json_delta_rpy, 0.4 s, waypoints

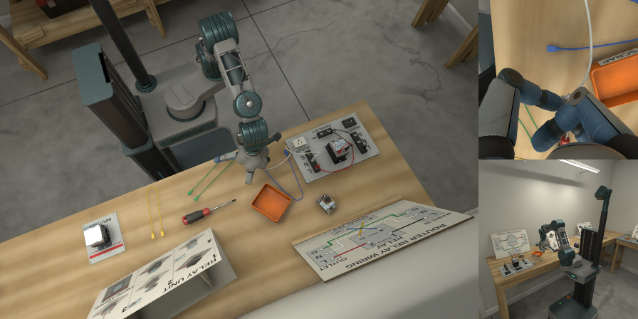R 195 -359 939, -6 -2 -100, -55 -83 5, 1, tips 0 -7 132, -24 0 99, 0 13 132, -126 0 136. Base. Camera 77 -739 1996, 8 38 -92, 93 -37 -7

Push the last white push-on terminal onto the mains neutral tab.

{"arm": {"position": {"x": 35.3, "y": 7.4, "z": 80.0}, "rotation": {"roll": -5.7, "pitch": -6.2, "yaw": -21.4}, "thumb": {"thumb_x": 0.0, "thumb_y": 0.3, "thumb_z": -0.7}, "index": {"index_x": -0.1, "index_y": 0.0, "index_z": -0.3}, "middle": {"middle_x": 0.0, "middle_y": -1.7, "middle_z": -1.1}, "ring": {"ring_x": 0.1, "ring_y": 0.0, "ring_z": 0.1}}, "base": {"forward": 0.0, "left": 0.0, "turn_left": 0.1}}
